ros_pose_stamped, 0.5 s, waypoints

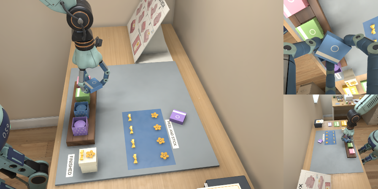R 407 17 135, 1 0 -100, 51 -86 0, 49, tips 0 -28 146, 31 17 147, -31 17 146. Base. Camera 442 -677 673, 15 74 -66, 98 -20 1
pose: {position: {x: 0.4074, y: 0.0166, z: 0.1347}, orientation: {x: -0.964, y: -0.266, z: -0.007, w: 0.001}}
gripper: {position: 0.0492}
thumb: {thumb_x: 0.0000, thumb_y: -0.0277, thumb_z: 0.1463}
index: {index_x: 0.0306, index_y: 0.0169, index_z: 0.1465}
middle: {middle_x: -0.0309, middle_y: 0.0168, middle_z: 0.1463}
base: {forward: 0.0000, left: 0.0000, turn_left: 0.000}

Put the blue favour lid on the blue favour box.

pose: {position: {x: 0.3639, y: -0.0233, z: 0.1244}, orientation: {x: -1.000, y: 0.007, z: -0.005, w: 0.002}}
gripper: {position: 0.0347}
thumb: {thumb_x: 0.0000, thumb_y: -0.0243, thumb_z: 0.1447}
index: {index_x: 0.0226, index_y: 0.0149, index_z: 0.1445}
middle: {middle_x: -0.0232, middle_y: 0.0140, middle_z: 0.1446}
base: {forward: 0.0001, left: 0.0000, turn_left: 0.000}
